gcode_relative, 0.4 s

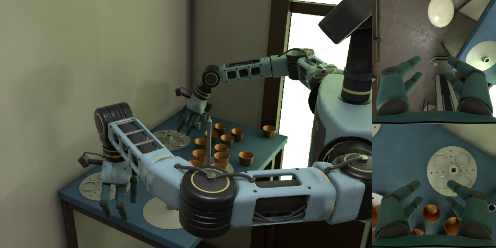R 530 -489 95, 43 7 -90, 16 -99 0, 49, tips 19 -33 130, 19 32 131, -19 32 131, -19 -32 131. L 552 149 203, 0 0 -100, 0 -100 0, 49, tips 19 33 131, 19 -32 131, -19 -32 131, -19 32 131. Base. Camera 247 927 825, 17 -88 -45, -98 -19 0

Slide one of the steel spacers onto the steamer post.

T1 G91 G1 X13.3 Y-90.1 Z-7.5 A1.4 B-11.8 C-11.9 S49.7
